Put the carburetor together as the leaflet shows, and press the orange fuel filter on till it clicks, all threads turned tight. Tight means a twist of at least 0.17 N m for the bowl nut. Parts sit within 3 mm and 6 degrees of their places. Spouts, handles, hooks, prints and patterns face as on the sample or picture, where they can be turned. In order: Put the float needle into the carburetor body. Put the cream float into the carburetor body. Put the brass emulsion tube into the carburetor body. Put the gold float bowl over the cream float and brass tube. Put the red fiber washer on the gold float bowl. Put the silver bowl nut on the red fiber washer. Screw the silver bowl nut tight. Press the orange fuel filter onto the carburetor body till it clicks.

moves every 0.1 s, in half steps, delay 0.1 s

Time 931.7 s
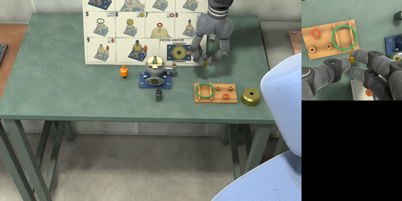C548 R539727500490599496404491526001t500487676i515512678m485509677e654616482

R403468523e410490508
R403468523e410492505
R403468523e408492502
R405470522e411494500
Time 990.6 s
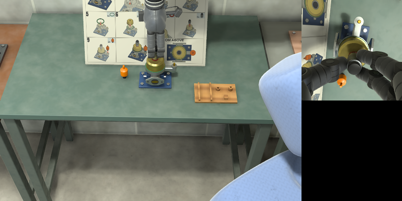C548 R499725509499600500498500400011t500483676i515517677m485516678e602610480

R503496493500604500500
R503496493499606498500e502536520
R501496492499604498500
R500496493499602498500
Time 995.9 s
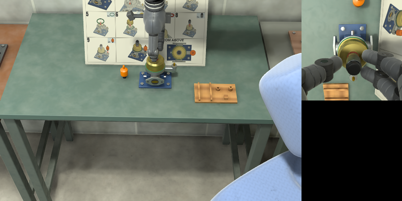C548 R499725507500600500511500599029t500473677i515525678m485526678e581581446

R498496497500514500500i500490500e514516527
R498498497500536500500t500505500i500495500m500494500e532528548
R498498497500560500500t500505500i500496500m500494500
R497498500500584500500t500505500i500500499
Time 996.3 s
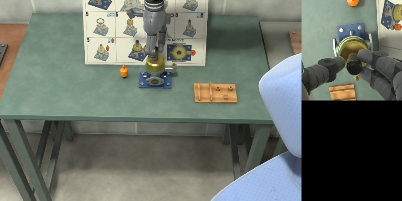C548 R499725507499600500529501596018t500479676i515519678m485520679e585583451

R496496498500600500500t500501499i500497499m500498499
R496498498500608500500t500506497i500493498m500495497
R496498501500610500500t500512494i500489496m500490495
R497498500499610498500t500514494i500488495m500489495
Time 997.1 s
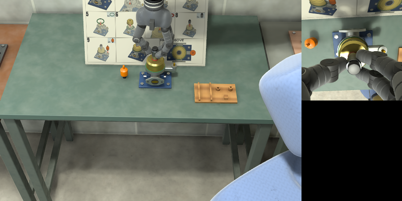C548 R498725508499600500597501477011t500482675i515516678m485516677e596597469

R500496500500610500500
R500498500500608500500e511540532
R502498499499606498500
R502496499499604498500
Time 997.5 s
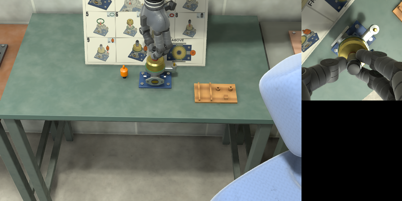C548 R499725509499600500552500415011t500482675i515516678m485516677e600605476

R502496499500604500500e510538527
R502496496500606500500
R502496496500606500500
R502496496499604498500e504534522
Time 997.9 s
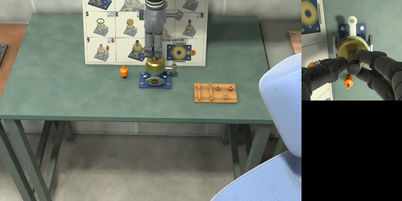C548 R499725509499600500479499402011t500482676i515516678m485516677e603612481

R502498496499604498500
R501496494502604499500
R503496493502602499500e506532518
R503496493500600500500
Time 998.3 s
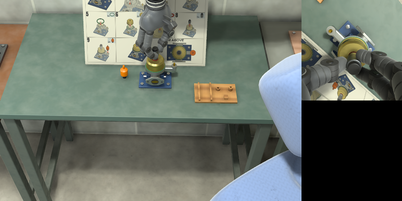C548 R500725508499600500413499450011t500482676i515516678m485516677e605620487

R500496493499600498500e500528514
R500496493499598498500
R500496493500596500500
R500496493500594500500i500488495e499512506
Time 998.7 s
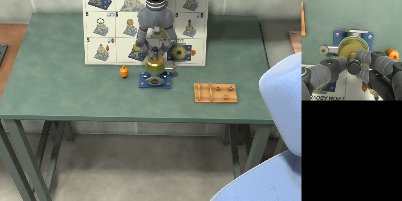C548 R500725508499600500402499519011t500482675i515516678m485516677e606626490

R500496493500590500500e494490495
R497496492499588498500
R498496494500574500500e496512505
R499496496500542500500
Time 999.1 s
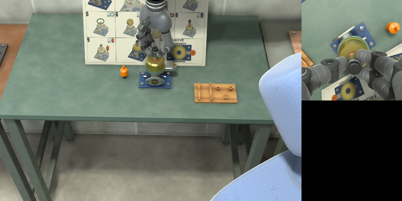C548 R500725507499600499427500568011t500483675i515516678m485517677e606625489

R499496496
hold
hold
R499496496500494500500t500508497i500492497m500494498e495492496
R499496496500486500500t500501500i500499500m500499500e492476489
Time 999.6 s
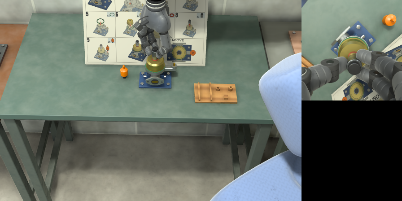C548 R500725507499600500436500576011t500483675i515516678m485517677e606626490

R500496497500464500500t500499500i500501500m500501500
R499498498500438500500t500497500i500502500m500502500
R500498500500416500500t500496499i500503499m500503499
R498498501500406500500t500494500i500506500m500506500e492478486
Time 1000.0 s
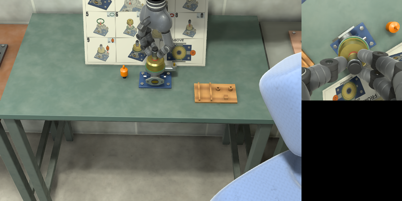C548 R500725507499600500419500559015t500481676i515519679m485519678e605622488

R500498500500400500500t500495501i500507500m500506500
R499498498500396500500t500496501i500505500e489472481
R498496501500394500500i500502500
R497498500500396500500t500498500
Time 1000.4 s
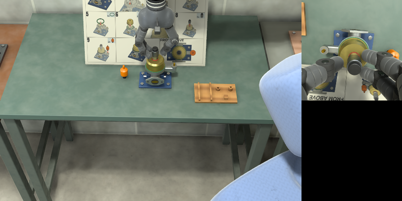C548 R500725508499600499400499491027t500475676i515525678m485525678e604616484

R496498501501396502500e488470479
R497498500501396502500
R497494500501396502500
R496498501500396500500e481470477
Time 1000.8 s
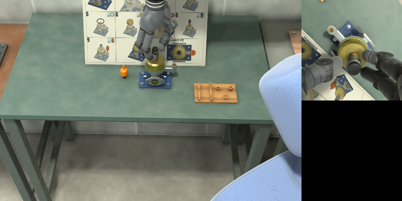C548 R500725508499600499441499419030t500473676i515526678m485525678e602608478

R496498501500394500500
R494498499503392500500
R495496496501390502500e479468471
R497496495500390500500
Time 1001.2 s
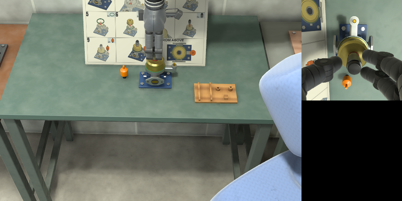C548 R499725509500600499504499400030t500473676i515526678m485525678e599602474

R497496495500390500500
R497498495501390502500e476470466
R497498495501390502500
R497498495500392500500
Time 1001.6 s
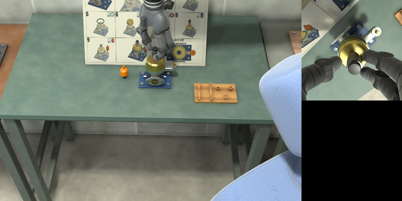C548 R498725508500600499581500441030t500473676i515526678m485525678e593593464

R499498496500392500500
R498498494500390500500e470472462
R498498494501390502500
R500496493501390502500
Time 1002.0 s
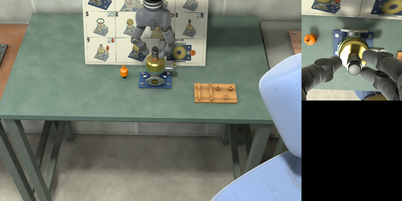C548 R498725508500600499600500506030t500473676i515526678m485525678e588588458

R502498496500392500500e466478460
R502498496500394500500
R499498496500396500500e472488471
R502496496500398500500e487496489
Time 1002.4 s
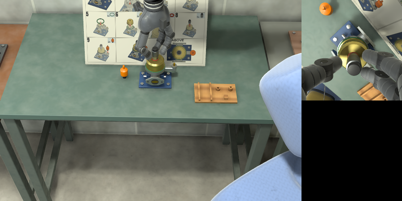C548 R498725507500600500559500581030t500473676i515526678m485525678e581581447

R502496496500408500500e498502501
R502498499500444500500
R500500497500480500500
hold
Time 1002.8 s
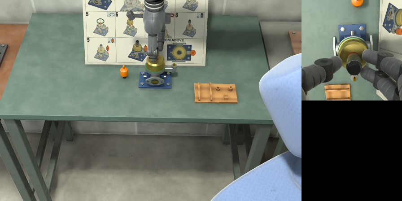C548 R499725507500600500512500599030t500473676i515526678m485525678e581581446

hold
R498496497500506500500t500504500i500495500m500496500e503510515
R498498497500514500500t500510500m500490500e514516527
R499498498500536500500i500494499e532530551
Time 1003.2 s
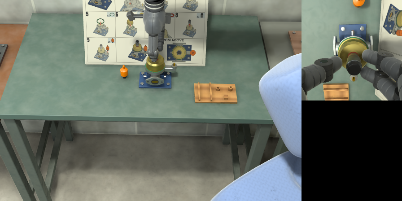C548 R499725507500600500512500599028t500474676i515525678m485525678e581581447

R497498500500560500500t500504500i500494500m500495500
R497498500500586500500t500499500i500495500m500501500
R494496499500602500500t500501500i500501500m500499500
R494496499500608500500t500508497i500498498m500494498
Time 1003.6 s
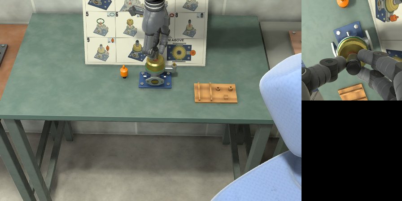C548 R499725507499600499550501587016t500480677i515518678m485518678e588586456

R496498498500610500500t500514495i500492496m500489496
R497498500499610498500t500517493i500489496m500486495
R498498501499610498500t500515494
R498498501502610499500m500487495e511538536
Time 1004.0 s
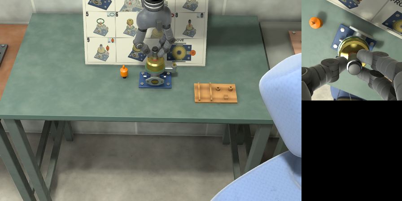C548 R498725508499600499599501516011t500483676i515517677m485517678e595596468

R500498500502610499500
R500498500500610500500
R502498499499608498500
R502498499499608498500e509538530
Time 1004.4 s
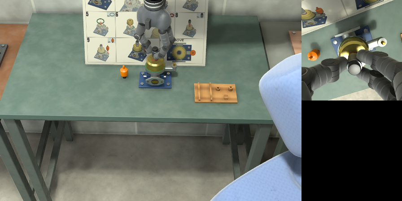C548 R498725508499600500586501449011t500483676i515517677m485517678e598601473

R500498497500606500500
R502496496500604500500
R502498496500604500500e507538527
R502498496499604498500
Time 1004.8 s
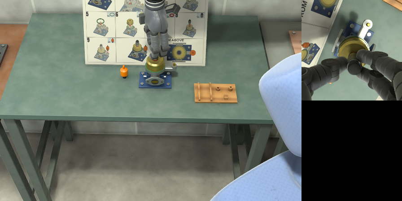C548 R499725509499600500526500404011t500483676i515517677m485517678e602609479

R501496494499604498500
R501496494499604498500e505538524
R501498494500606500500
R500496493500604500500e504532519
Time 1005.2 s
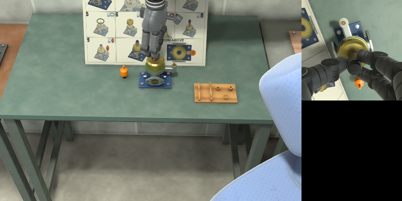C548 R500725509499600499445499417011t500483676i515517677m485517678e604617485

R500496493500602500500
R500496493499600498500
R498496494499600498500e499530516
R498496494500598500500
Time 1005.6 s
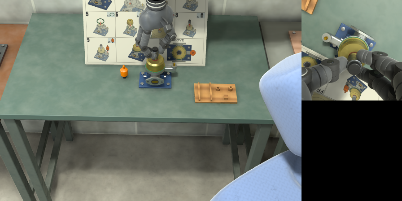C548 R500725508499600500406499467011t500483676i515517677m485517678e605622488

R498496494500596500500t500514494i500492497m500489496
R498496494500592500500e496514505
R498496494500590500500e493490493
R495496494500588500500
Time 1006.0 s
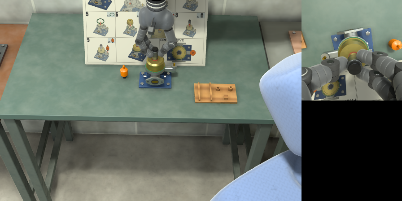C548 R500726508499600500409500542011t500483676i515517677m485517678e606625489

R497496495500576500500e495512506
R498496497500542500500
R498496497500514500500
hold
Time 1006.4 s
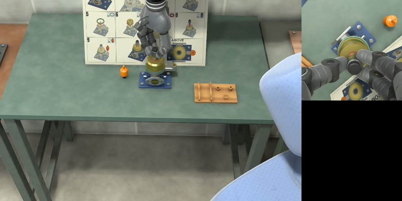C548 R500726507499600500435500576011t500483676i515517677m485517678e606626490

hold
R498496497500494500500t500508497i500495499m500493498e495494496
R499496498500486500500t500501500i500499500m500499500e493478487
R499496498500464500500t500499500i500501500m500501500
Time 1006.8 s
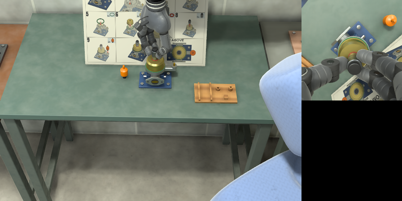C548 R500726507499600499434500575011t500483676i515517677m485517678e606626490

R499498498500440500500t500498500i500502500m500503500
R500498500500418500500t500497499i500504499m500504499
R500498500500406500500t500493500i500506500m500506500e493478487
R500498500500400500500t500492500i500506500m500506500
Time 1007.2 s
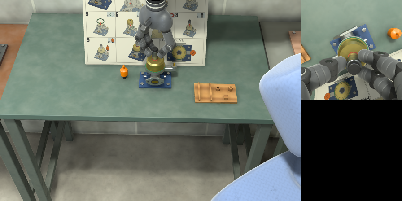C548 R500725508499600499407500536019t500479676i515520677m485521678e605620486

R499498498501396502500t500495500i500504501m500504500
R498498501501396502500t500498500e493472483
R498498501500396500500
R497496500502396499500
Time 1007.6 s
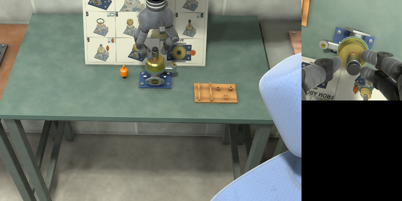C548 R500726508499600499407499464030t500473676i515525678m485526678e603613482

R497498500500394500500e485470479
R497498500500394500500
R496496501501396502500
R494496499501396502500e484470474
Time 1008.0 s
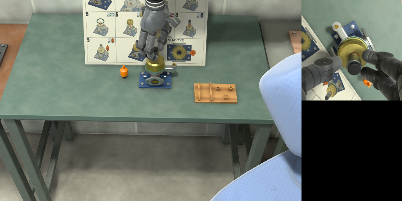C548 R499726509500600499458499409030t500473676i515525678m485526678e601606477

R496498498500396500500
R495498496500394500500
R495498496501392502500e478468469
R498496497501392502500
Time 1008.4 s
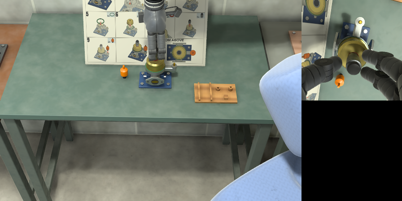C548 R499726509500600499522499403030t500473676i515525678m485526678e597601473

R497496495500392500500
R497498495500390500500e474470467
R497498495501390502500
R498498494501390502500
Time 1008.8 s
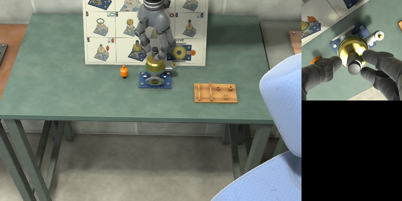C548 R498726508500600499590500456030t500473676i515525678m485526678e591591463

R499498496500390500500e470474462
R498498494500390500500
R498496494500390500500
R501498494500392500500
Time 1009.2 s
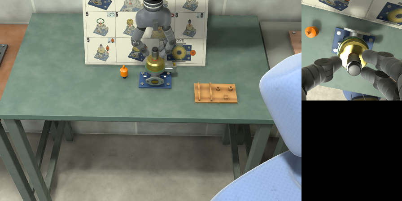C548 R498726507500600499594500534030t500473676i515525678m485526678e585585454

R502498496501394502500e466480460
R502498496501396502500e474484467
R501496494500398500500e484494484
R502496496500406500500e496502501
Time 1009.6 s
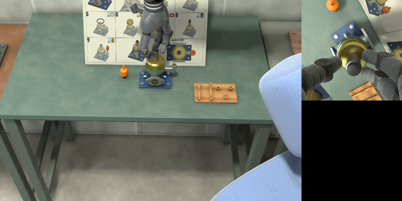C548 R499726507500600500553500585030t500473676i515525678m485526678e581581447

R502498499500440500500
hold
R498498497500496500500
hold
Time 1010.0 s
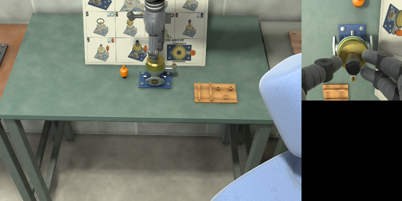C548 R499725507499600500510500599030t500473676i515525678m485526678e580581446

hold
R499498496500506500500t500504500i500496500m500496500e506512518
R498498497500514500500t500510500i500495500m500490500e517518530
R499498498500538500500t500506500i500495500e532530551
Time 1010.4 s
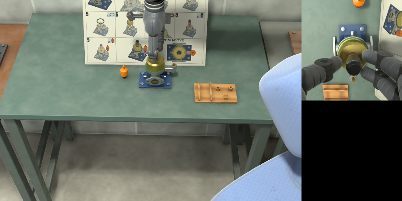C548 R499725507499600500511500599028t500474676i515525678m485525678e581581447

R497496500500562500500t500505500i500495500m500495500
R497498500500584500500t500503500i500495500m500501500
R496498498500598500500t500502499i500498499m500498499
R496498498500604500500t500508497i500495498m500492498
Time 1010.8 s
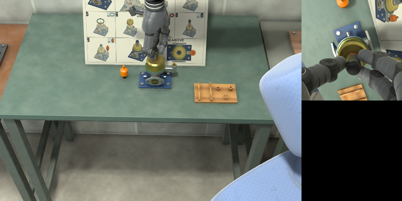C548 R499725507499600500557501582015t500481677i515518678m485519678e590588458

R496498501499606498500t500514494i500491496m500487496
R497498500499606498500t500515494i500489496m500487495
R497498500502606499500t500516493m500487495
R497496500502606499500t500515494
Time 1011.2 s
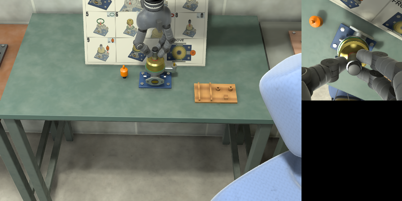C548 R498726508499600499596501529011t500483676i515516677m485517678e593593465

R500496500500606500500
R500496500500606500500e513538535
R500496500500608500500
R502496499499608498500
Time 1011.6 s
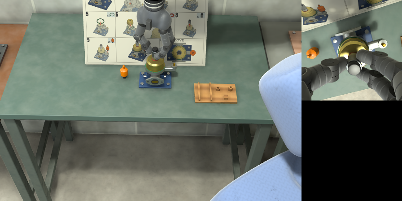C548 R498726508499600500589501454011t500483676i515516677m485516678e598601473

R502496499499606498500e508538529
R502496499500606500500
R502496496502606499500
R502496496500606500500t500513494i500491497m500489496e506538525
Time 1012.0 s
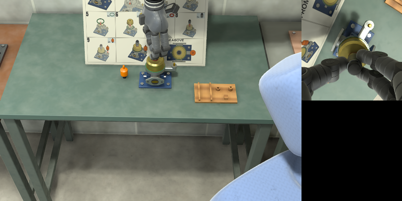C548 R499726509499600500522500402011t500483676i515516677m485516678e602610480

R502496496499606498500i500492497
R501496494500604500500
R501496494500602500500e505534521
R501496494500602500500
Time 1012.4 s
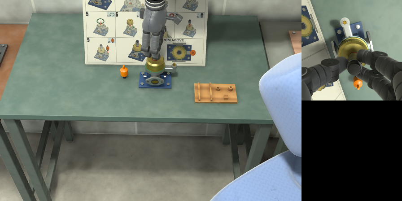C548 R499726509499600500457499410011t500483676i515516677m485516678e604616484

R501496494499602498500
R500496493499600498500e500532517
R500496493500600500500
R500496493500602500500
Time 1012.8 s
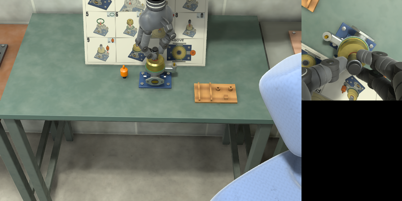C548 R500726508499600499408499462011t500483676i515516677m485516678e605622487

R500496493500602500500e498528514
R498496494499598498500e494510505
R498496494499594498500e492492496
R498496494500580500500
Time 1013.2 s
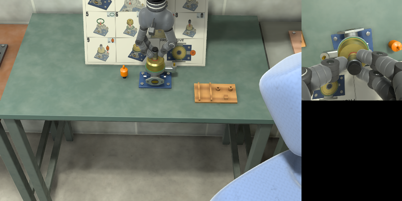C548 R500726508499600499409500541011t500483676i515516677m485517678e606625489

R497496495502546499500
R498496497500516500500
hold
hold
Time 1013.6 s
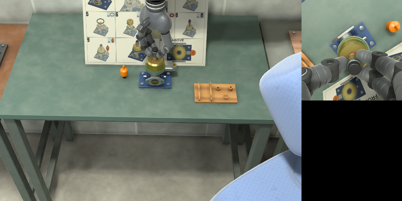C548 R500726507499600500424500565011t500483676i515517677m485517678e605626490

Rt500514494i500491497m500488495
Rt500512495i500492497m500489496
R498496497500496500500t500506498i500496499m500495498e497492495
R499496498500490500500t500499500i500501500m500501500e495480489
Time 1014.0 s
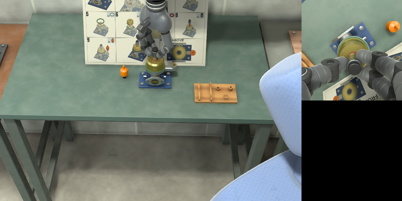C548 R500726507499600500424500564011t500483676i515517677m485517678e606625489

R499496498500470500500t500498500i500502500m500502500e492474486
R500496497500446500500t500497500i500503500m500503500
R500496500500424500500t500497500i500504500m500504500
R500500500500410500500t500494500i500506500m500507500
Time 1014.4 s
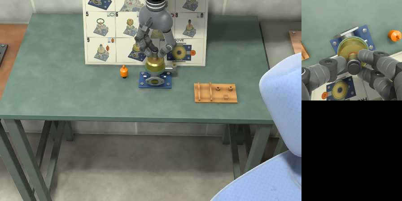C548 R500726508499600499406500534018t500479676i515520678m485520678e605620486

R498498501500402500500i500506500e492478486
R500498500500398500500t500496500i500503500
R497496500501398502500m500501499e489472481
R497498500501398502500m500500499
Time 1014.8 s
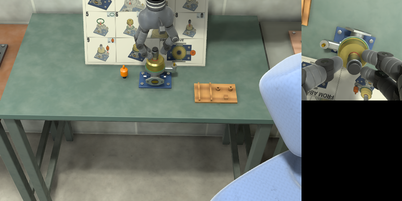C548 R500726508500600499404499472029t500474676i515525678m485526678e604616484

R498496501500398500500
R497498500500396500500e482470478
R494498499501394502500
R494498499501394502500i500501500
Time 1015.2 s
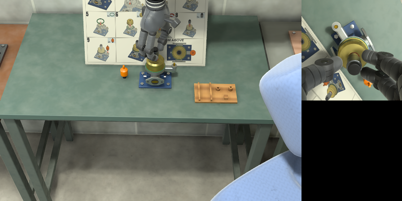C548 R499726509499600499457499410029t500474676i515525678m485526677e601607478

R497496500500394500500e480468472
R496496498502394499500
R495496496501394502500
R495498496501394502500e479470471
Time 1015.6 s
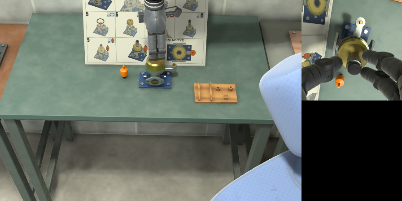C548 R499726509500600500532500405029t500474676i515526678m485526677e597600472

R497498495500394500500
R497498495500392500500
R497498495500394500500e477472468
R497498495501394502500
